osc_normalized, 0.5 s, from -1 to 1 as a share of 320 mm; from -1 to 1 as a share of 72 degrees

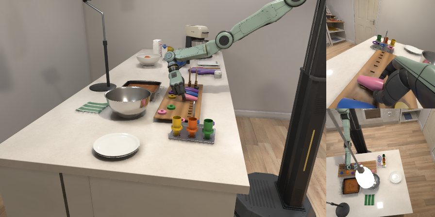R 626 71 61, -38 0 -93, 0 100 0, 20, tips 20 28 148, 21 82 150, 8 52 82, -13 49 74. Base. Camera 496 1556 588, 16 -91 -38, -98 -17 0

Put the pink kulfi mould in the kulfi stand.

[0.000, 0.000, 0.015, 0.000, 0.000, 0.000, 0.91, 0.000, 0.000, 0.000, 0.000, 0.000, 0.000, 0.000, 0.003, -0.018, 0.000, 0.007, -0.014, 0.000, 0.000, 0.000]
